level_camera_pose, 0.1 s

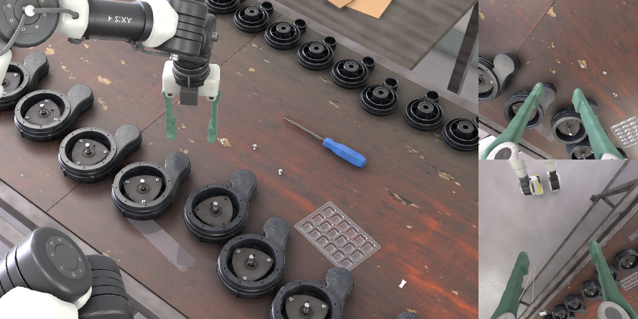R -128 976 416, 0 100 0, -12 0 99, 124. L -56 1151 1037, 0 100 -1, 100 0 -8, 62. Camera 1241, 2 77 64, 100 -3 0
R468744354500600500488500599124 L486788509500600499600500492062

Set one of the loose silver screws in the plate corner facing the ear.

L495793517501600500589499454022
